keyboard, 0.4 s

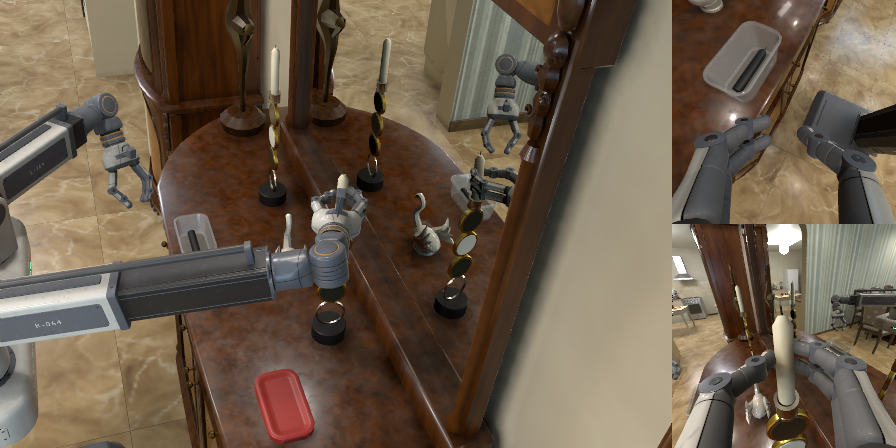R 76 905 1202, 10 13 99, 99 1 -10, 14, tips 0 -16 145, 12 16 146, -12 16 146. L -427 1196 1525, 37 82 -44, -74 -2 -67, 28, tips 0 23 146, 12 -22 147, -12 -21 146. Camera 1309, 5 63 77, 100 -7 0

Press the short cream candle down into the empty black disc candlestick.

R> f3 w1 x14 L> x1
